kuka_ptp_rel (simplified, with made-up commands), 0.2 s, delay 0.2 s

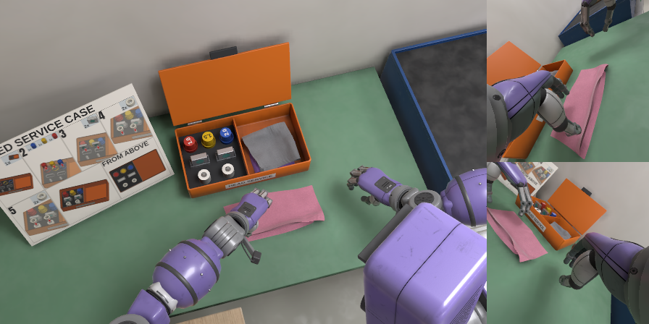R joints 107 69 -124 141 4 -54 89, 397 -163 89, 25 7 -97, 92 30 26, 27, tips 15 26 124, 21 68 125, 4 68 125, -13 68 122. L joints 90 58 -97 117 59 -33 17, 440 100 63, 8 -9 -99, -60 79 -12, 72, tips 15 -3 124, 21 -90 125, 4 -90 125, -12 -90 122. Torso joints 493. Base. Camera 69 255 1300, 39 -13 -91, -38 -93 -3

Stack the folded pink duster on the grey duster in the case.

R: PTP_REL {A1 -0.03, A2 0.16, A3 -0.05, A4 0.06, A5 -0.12, A6 0.08, A7 -0.01}
R: GRIP(26.6)
L: PTP_REL {A1 1.33, A2 -2.93, A3 -0.74, A4 -3.64, A5 11.60, A6 -1.22, A7 -14.31}
L: GRIP(71.3)
